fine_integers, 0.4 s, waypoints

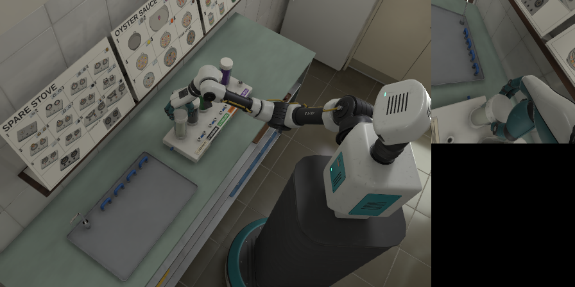R 554 -376 185, -1 0 -100, 98 20 0, 51, tips 14 14 124, 24 80 126, 7 80 125, -10 41 57, -21 41 52. Base. Camera 491 520 1485, -5 -51 -86, -100 -2 8
55423,-37626,18498,-19809,-24291,0,5091,1422,1395,12426,2407,7981,12561,661,7991,12548,-969,4115,5734,-2137,4054,5197,0,0,0

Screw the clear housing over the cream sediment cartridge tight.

55340,-37586,18524,-28378,-13460,28,3640,1721,3473,12125,2272,6865,12439,634,6746,12262,-1018,4355,5555,-2159,4206,5053,-5,46,7
